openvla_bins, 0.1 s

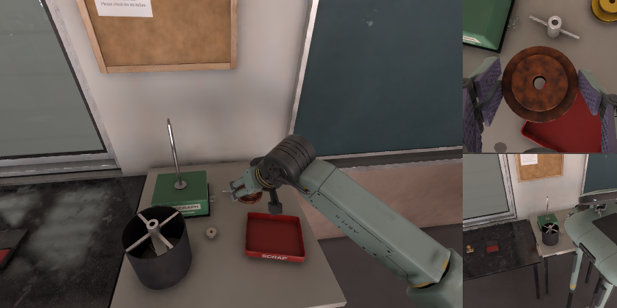R 49 98 611, -22 36 91, 94 -18 30, 79. Base. Camera 615, 0 -81 -59

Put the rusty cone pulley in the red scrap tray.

139 142 132 128 130 130 140 128 128 128
